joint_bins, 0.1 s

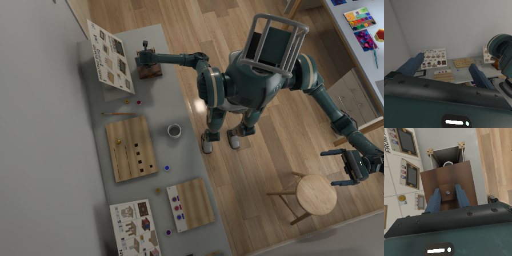R joints -52 -8 106 109 -151 106 76, -308 -501 196, -44 -3 -90, -10 99 1, 35. L joints 66 30 -18 78 -55 88 -57, 503 140 578, -9 -99 -7, -96 11 -24, 110. Torso joints 502. Base. Camera 561 -428 1571, -29 8 -95, 18 98 3

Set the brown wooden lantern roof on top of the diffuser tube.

128 128 128 126 127 127 128 59 128 128 128 128 128 128 128 255 128 128 128 128
